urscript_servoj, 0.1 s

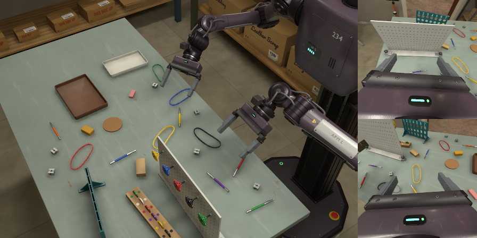R joints -29 39 32 114 -52 -4 42, 470 -352 154, 75 40 -52, 47 -88 -1, 110. L joints 44 35 -73 125 -4 -88 77, 495 21 227, 82 -3 -58, -5 -100 -2, 110. Torso joints 773. Base. Camera 1055 618 1191, -36 -58 -73, -85 53 -1
servoj([-0.5096, 0.6732, 0.5540, 1.9948, -0.9152, -0.0683, 0.7366]) # right
rq_move(0) # right
servoj([0.7753, 0.6037, -1.2659, 2.1891, -0.0626, -1.5307, 1.3415]) # left
rq_move(0) # left
set_torso([0.773])
set_base([0.000, 0.000, 0.0000])

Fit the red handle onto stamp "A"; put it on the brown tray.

servoj([-0.5931, 0.5711, 0.5439, 2.1200, -0.8426, -0.2688, 0.7902]) # right
rq_move(93) # right
servoj([0.8467, 0.6478, -1.3563, 2.2045, -0.1223, -1.3920, 1.3059]) # left
rq_move(93) # left
set_base([0.000, 0.000, -0.0002])
